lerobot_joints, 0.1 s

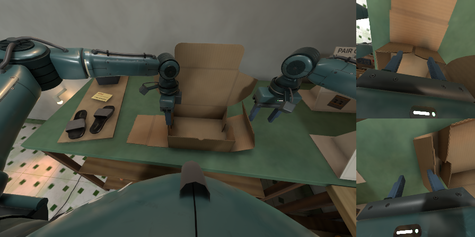R joints 85 56 -83 105 86 -93 50, 455 -270 131, 3 -2 -100, 2 100 -2, 58. L joints 95 23 -103 91 96 -80 -25, 471 72 96, -2 0 -100, 100 -2 -2, 65. Torso joints 411. Base. Head 5 48. Camera 106 6 487, 67 6 -74, 9 -100 0
{"right_j1.pos": 85.1, "right_j2.pos": 56.5, "right_j3.pos": -83.4, "right_j4.pos": 105.0, "right_j5.pos": 86.2, "right_j6.pos": -93.0, "right_j7.pos": 49.5, "right_grip.pos": 53, "left_j1.pos": 95.2, "left_j2.pos": 23.5, "left_j3.pos": -102.9, "left_j4.pos": 91.2, "left_j5.pos": 95.6, "left_j6.pos": -79.7, "left_j7.pos": -24.7, "left_grip.pos": 59, "t1.pos": 411.2, "forward.pos": 0.0, "left.pos": 0.0, "turn_left.pos": 0.0, "pan.pos": 5.1, "tilt.pos": 48.1}

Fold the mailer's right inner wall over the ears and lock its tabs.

{"right_j1.pos": 86.1, "right_j2.pos": 51.3, "right_j3.pos": -82.2, "right_j4.pos": 107.2, "right_j5.pos": 84.7, "right_j6.pos": -92.9, "right_j7.pos": 55.9, "right_grip.pos": 62, "left_j1.pos": 94.2, "left_j2.pos": 23.3, "left_j3.pos": -103.4, "left_j4.pos": 90.7, "left_j5.pos": 95.4, "left_j6.pos": -79.2, "left_j7.pos": -25.2, "left_grip.pos": 59, "t1.pos": 410.5, "forward.pos": -0.1, "left.pos": 0.0, "turn_left.pos": 0.0, "pan.pos": 5.0, "tilt.pos": 48.1}
